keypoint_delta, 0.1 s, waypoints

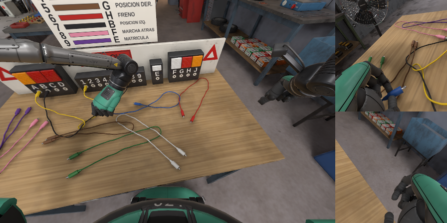R 345 312 302, -16 97 20, 77 0 64, 13, tips 17 27 106, 17 67 107, 6 44 74, -9 40 66, -21 39 59. L -257 391 301, -30 95 7, 49 9 87, 0, tips 19 -35 105, 19 -56 107, 6 -45 63, -10 -43 56, -22 -41 51. Base. Head 0 46. Camera 452, 0 79 61, 100 0 0

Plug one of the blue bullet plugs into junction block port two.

R500500500503500503497500497i500500500m500500500r500500500l500500500 L427506512501495523494493543t503480488i504518488m500500500r500500500l500500500 B500500500 E502498
